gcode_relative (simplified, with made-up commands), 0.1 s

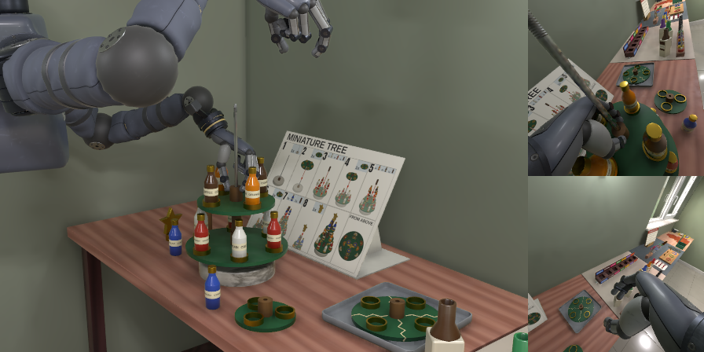R 477 -337 1333, 31 29 -90, 69 -72 0, 43, tips 14 18 124, 24 75 125, 6 76 125, -10 40 66, -22 39 60. L 505 74 989, -15 -25 -96, -86 52 0, 21, tips 15 -28 124, 25 -64 125, 6 -64 125, -10 -43 55, -22 -42 51. Base. Camera 34 -1324 1409, 35 90 -26, 93 -36 0

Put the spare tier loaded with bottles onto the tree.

T1 G91 G1 X0.0 Y0.0 Z0.0 A0.0 B0.0 C0.0 S42.6
T2 G91 G1 X0.0 Y0.0 Z0.0 A0.0 B0.0 C0.0 S6.0
T2 M100 (thumb) -1.7 9.1 4.0
T2 M100 (index) 1.2 -6.4 2.8
T2 M100 (middle) 0.2 -3.7 1.2
